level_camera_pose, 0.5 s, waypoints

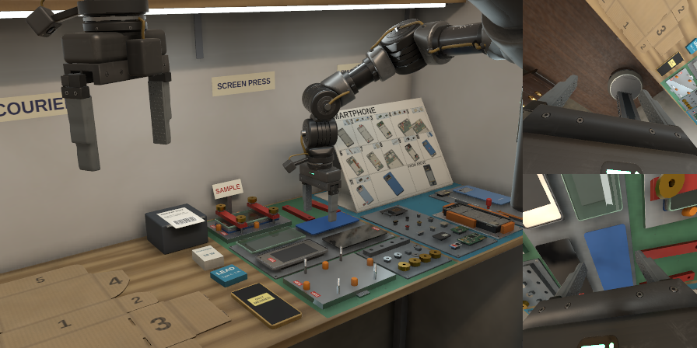R 136 487 1261, 0 100 0, -56 0 83, 87. L -150 132 560, 0 100 0, 44 0 90, 110. Base. Camera 1391, -1 29 96, 100 3 0
R534622565500600500444500583087 L462533390500600500544500590110 B500500500

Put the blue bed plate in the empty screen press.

R534629565500600500444500583070
